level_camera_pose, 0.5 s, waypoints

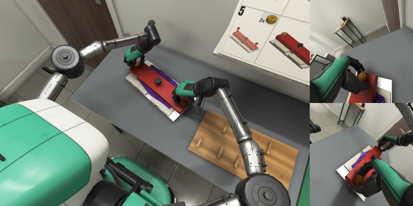R 54 716 354, 0 100 0, -86 0 51, 33, tips 15 23 125, 24 71 126, 6 71 125, -10 40 66, -22 39 60. L -164 715 582, 0 100 -1, 99 0 -10, 33, tips 15 -23 125, 24 -70 125, 7 -70 126, -10 -40 66, -21 -39 59. Base. Camera 783, -9 89 44, 100 10 0
R513679338500600500414500551033t500500500i500500500m500500500r500500500l500500500 L459679396500600499599500490033t500500500i500500500m500500500r500500500l500500500 B500500500

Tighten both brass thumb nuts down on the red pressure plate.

R514679339500600500420500559022t500503499i500494500m501490500 L459679396499600499598500480022t500497499i500510500m500504499r500499500
